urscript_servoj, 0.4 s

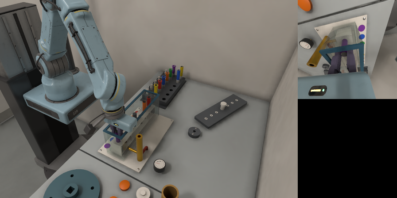R joints 14 31 -6 106 -9 51 -126, 523 -161 932, 0 0 -100, -100 0 0, 14. Torso joints 491. Camera 857 -538 1464, -38 69 -62, 88 48 0
servoj([0.2524, 0.5337, -0.1104, 1.8515, -0.1556, 0.8839, -2.2033])
rq_move(204)
set_torso([0.491])

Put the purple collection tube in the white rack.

rq_move(151)
